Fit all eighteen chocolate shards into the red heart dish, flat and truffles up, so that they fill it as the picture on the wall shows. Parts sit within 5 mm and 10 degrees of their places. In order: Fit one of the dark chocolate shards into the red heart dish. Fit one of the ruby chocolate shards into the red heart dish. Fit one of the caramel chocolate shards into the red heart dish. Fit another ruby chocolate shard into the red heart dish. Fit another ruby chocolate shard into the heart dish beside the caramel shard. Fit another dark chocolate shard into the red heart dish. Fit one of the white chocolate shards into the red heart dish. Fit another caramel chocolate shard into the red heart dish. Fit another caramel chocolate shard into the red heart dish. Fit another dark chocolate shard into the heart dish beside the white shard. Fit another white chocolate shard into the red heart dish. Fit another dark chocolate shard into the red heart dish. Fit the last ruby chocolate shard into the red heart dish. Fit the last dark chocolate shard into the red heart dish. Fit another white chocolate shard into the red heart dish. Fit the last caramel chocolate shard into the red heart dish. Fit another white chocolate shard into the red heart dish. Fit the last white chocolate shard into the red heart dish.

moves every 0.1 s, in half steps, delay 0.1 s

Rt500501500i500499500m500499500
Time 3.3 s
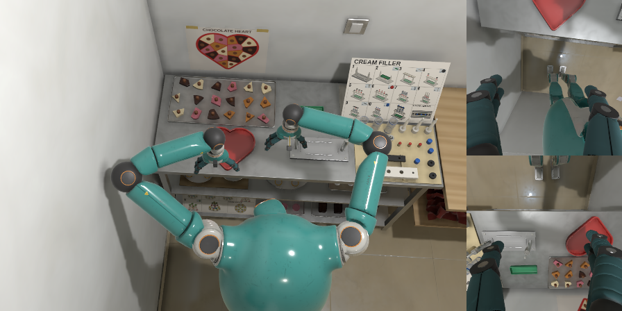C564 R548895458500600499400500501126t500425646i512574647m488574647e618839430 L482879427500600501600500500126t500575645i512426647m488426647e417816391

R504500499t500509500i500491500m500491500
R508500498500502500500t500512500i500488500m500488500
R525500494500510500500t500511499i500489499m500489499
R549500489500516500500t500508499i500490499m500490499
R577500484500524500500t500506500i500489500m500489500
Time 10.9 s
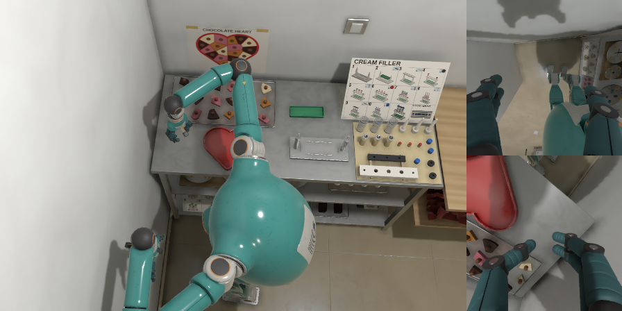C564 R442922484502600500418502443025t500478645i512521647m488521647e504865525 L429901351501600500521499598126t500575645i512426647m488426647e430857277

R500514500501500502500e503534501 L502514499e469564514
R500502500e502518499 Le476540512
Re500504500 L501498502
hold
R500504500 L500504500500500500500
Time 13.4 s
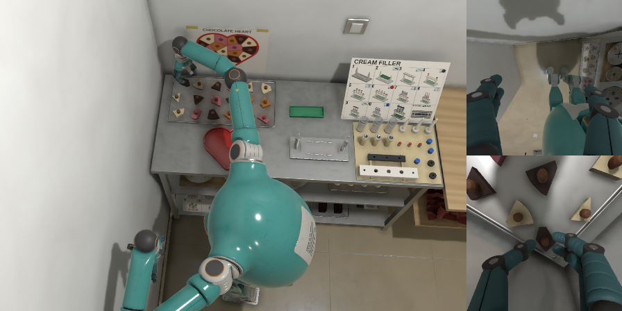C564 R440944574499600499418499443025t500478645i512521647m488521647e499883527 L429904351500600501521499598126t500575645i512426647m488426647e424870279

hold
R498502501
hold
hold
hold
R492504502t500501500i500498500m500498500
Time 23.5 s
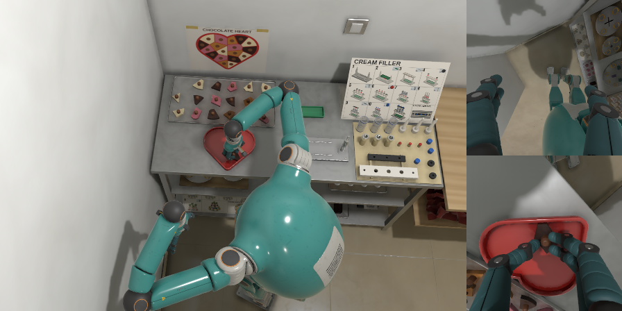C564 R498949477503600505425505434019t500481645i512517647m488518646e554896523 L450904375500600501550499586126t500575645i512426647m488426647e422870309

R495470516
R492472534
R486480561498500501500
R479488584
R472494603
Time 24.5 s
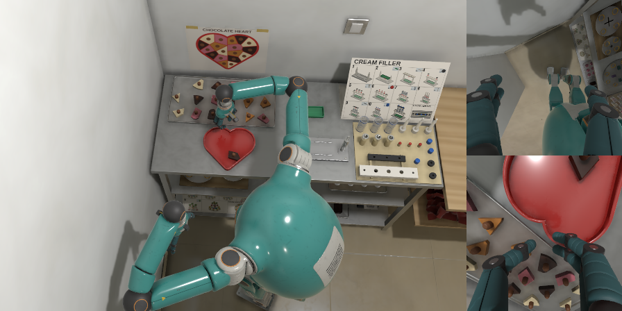C564 R487942518501600501425502434025t500478645i512521647m488521646e561890523 L450904375500600501550499586126t500575645i512426647m488426647e422870309

R469510615501500502500
R469516608498500501500
R475518592
R481516571
R487512544
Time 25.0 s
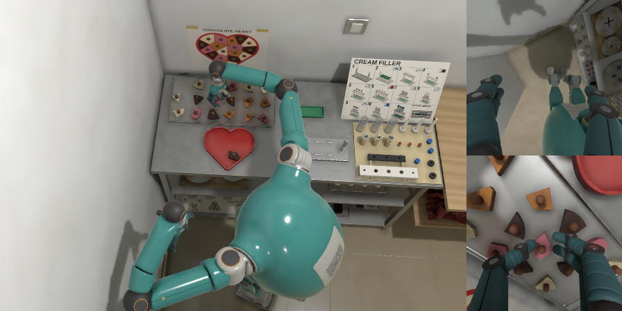C564 R480945546501600499425500434025t500478645i512521647m488521646e549896522 L450904375500600501550499586126t500575645i512426647m488426647e422870309

R492508519
R496504508
hold
hold
R499500498
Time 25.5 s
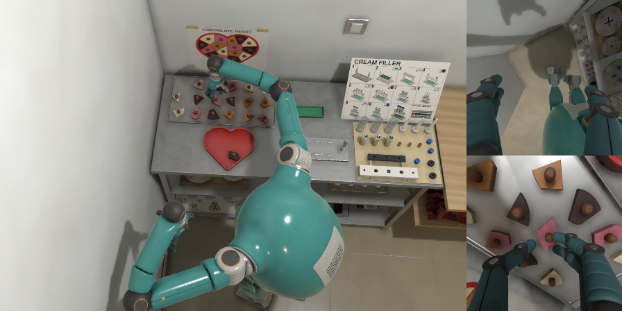C564 R478947551501600500425501434025t500478645i512521647m488521646e547896522 L450904375500600501550499586126t500575645i512426647m488426647e422870309

hold
hold
hold
R495512497t500505500i500495500m500496500
R491522497501500502500
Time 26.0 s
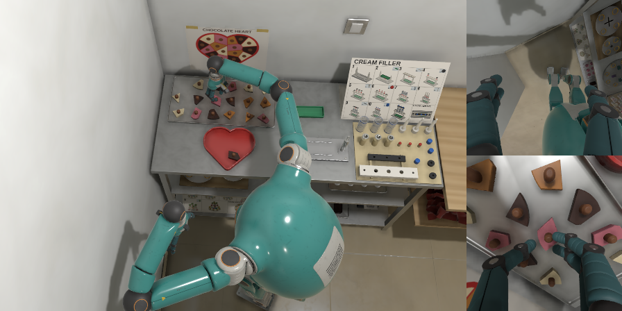C564 R478947551501600500425501434025t500478645i512521647m488521646e547896522 L450904375500600501550499586126t500575645i512426647m488426647e422870309

R493526498i500495500m500496500e498502501
R497520499t500505500i500495500m500496500e500502500
R500512500i500495500m500496500e500504500
R500508500t500504500i500495500m500496500
Rt500505500i500495500m500496500
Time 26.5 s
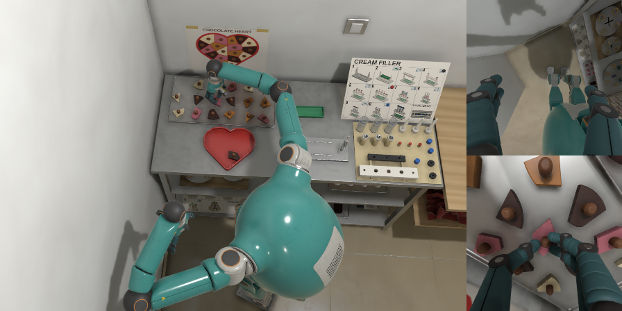C564 R477952550500600500425500434011t500486645i512513647m488514646e547898522 L450905375500600501550499586126t500575645i512426647m488426647e422870309

Rt500499500i500500499m500495500
Rt500502499i500498499m500499500
Rt500506497i500495498m500497498
R500494500t500508497i500494498m500497498
R499486498m500496498
R501474489500498500500
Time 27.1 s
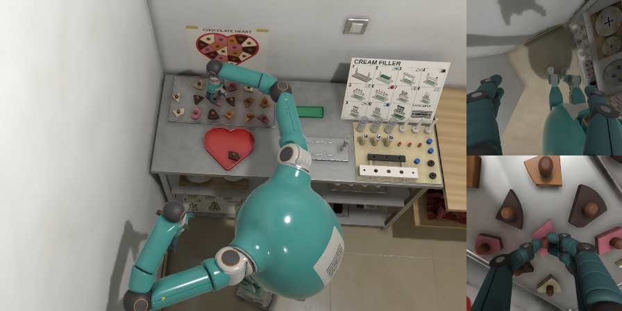C564 R477951550500600500425500434007t500488645i512511646m488513646e547897522 L450904375500600501550499586126t500575645i512426647m488426647e422870309

R505466477
R512462452500498500500
R517464427498496501500
R522470405497494499500
R526480391499494498500t500507497i500493498m500494498
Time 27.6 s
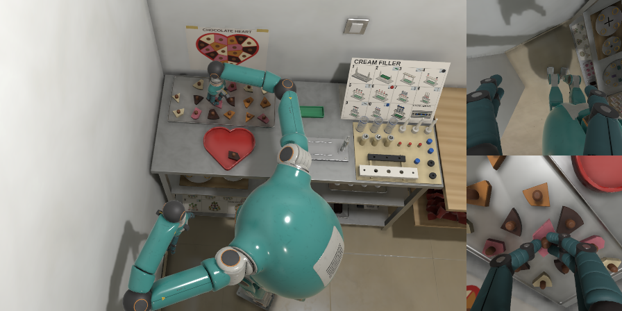C564 R479943540500600500426500432007t500488645i512511646m488512646e552894523 L450904375500600501550499586126t500575645i512426647m488426647e422870309

R527490387500494500500t500508497
R526498389498494501500t500509496i500492497m500493497
R522504405498494501500m500494498
R517506427497496499500
R509508455
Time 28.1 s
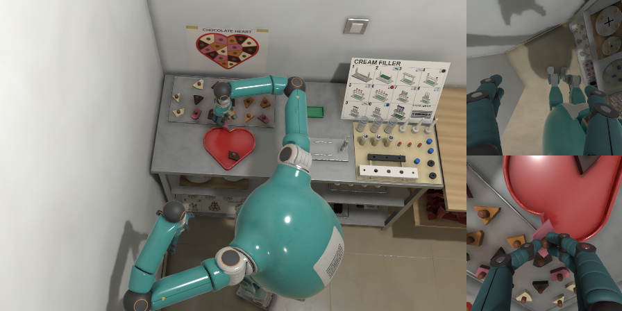C564 R487941512500600501430501428006t500488645i512511647m488512646e561890523 L450904375500600501550499586126t500575645i512426647m488426647e422870309

R503510478
R501508491
R501506496
R500504500
hold
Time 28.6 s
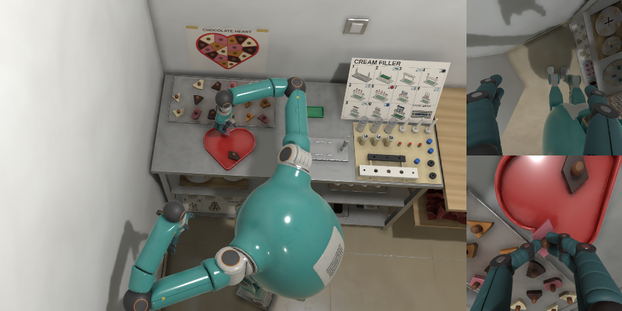C564 R488943505500600500431500428006t500488645i512511647m488512646e561891523 L450904375500600501550499586126t500575645i512426647m488426647e422870309

hold
hold
hold
R497506499495502504500
R497514499491506505500e510494499
R499520498492506502500
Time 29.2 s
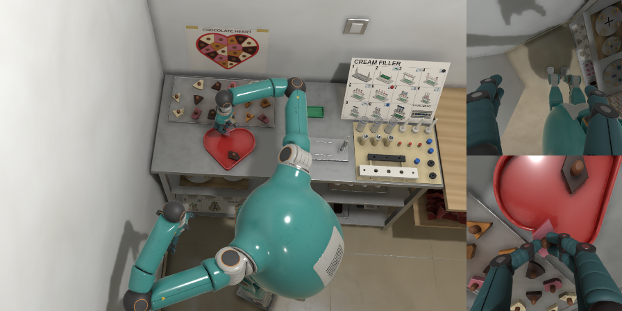C564 R488944505499600497430497429006t500488645i512511647m488512646e562891522 L450905375500600501550499586126t500575645i512426647m488426647e422870309

R500522500
R500522500
R500518500
R500514500
R501510502
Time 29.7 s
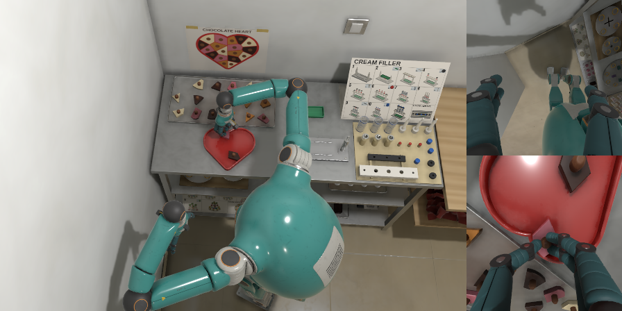C564 R488949505498600495429495430006t500488645i512511647m488512646e562892522 L450904375500600501550499586126t500575645i512426647m488426647e422870309

R501508502
R501506502
hold
R500502500
hold
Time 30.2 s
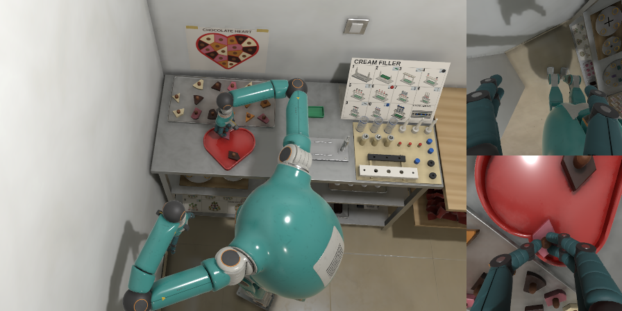C564 R488951505498600495429495430006t500488645i512511647m488512646e563893522 L450904375500600501550499586126t500575645i512426647m488426647e422870309

hold
Rt500506498i500494498m500495498
R500502500t500502499i500498499m500498499
Rt500499500i500501500m500501500
R500500500t500498500i500502500m500502500
R500494500t500497500i500503500m500503500
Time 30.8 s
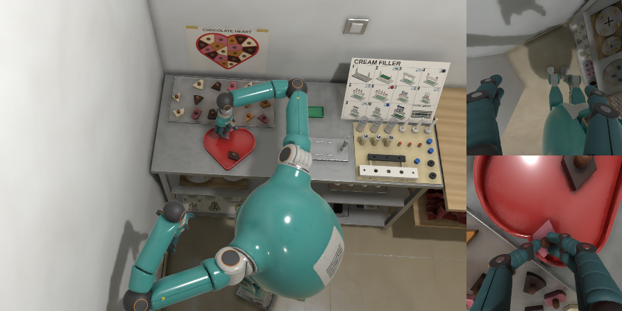C564 R488951505498600495429495430009t500487645i512512647m488513646e563893522 L450904375500600501550499586126t500575645i512426647m488426647e422870309

R500488500t500496500i500504500m500504500
R501478502t500493500i500508500m500507500
R502472506500502500500
R504470520500510500500
R506476540502520499500
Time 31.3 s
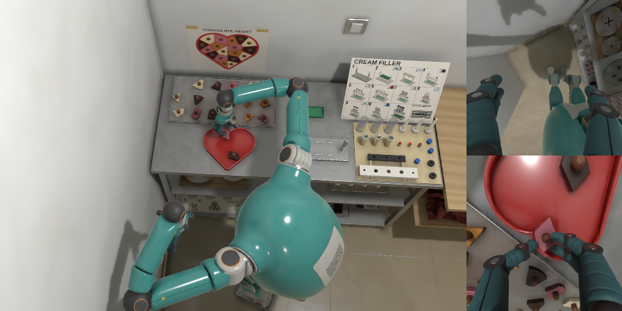C564 R488946507498600495426495433024t500479645i512520647m488521646e563890522 L450904375500600501550499586126t500575645i512426647m488426647e422870309

R511488566503532497500t500499500
R515500586505540496500
R517508585505542496500
R515510575506536498500
R509510549504524499500
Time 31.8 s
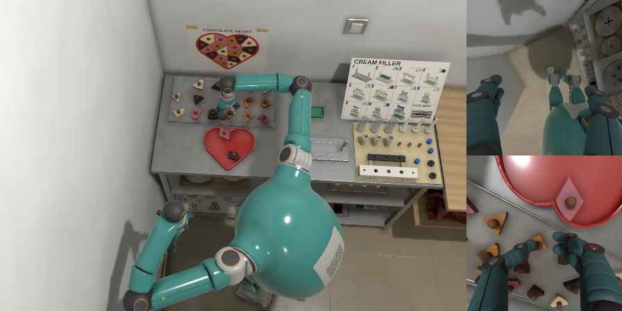C564 R492945527500600499408499461026t500478645i512521647m488521646e567888522 L450904375500600501550499586126t500575645i512426647m488426647e422870309

R504508526502512499500
R501504510
R501500502500502500500
hold
hold
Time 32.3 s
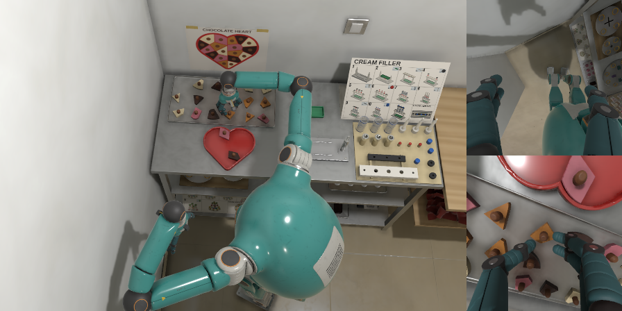C564 R492946531500600499406500467026t500478645i512521647m488521646e567888522 L450904375500600501550499586126t500575645i512426647m488426647e422870309

R498500501
hold
hold
hold
R504512501t500504500i500494499m500496500
R507524502
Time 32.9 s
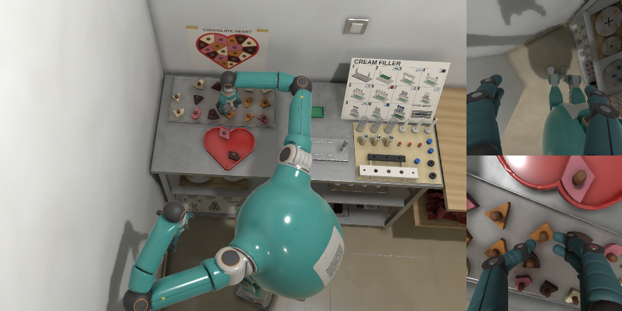C564 R492947531500600499406500466024t500479645i512520647m488520646e567888522 L450904375500600501550499586126t500575645i512426647m488426647e422870309

R507526502t500504500i500495500m500496500
R503522501t500504500i500496500m500496500
R500514500t500504500i500496500m500496500
R500508500t500504500i500495500m500496500
Rt500504500i500495500m500495500
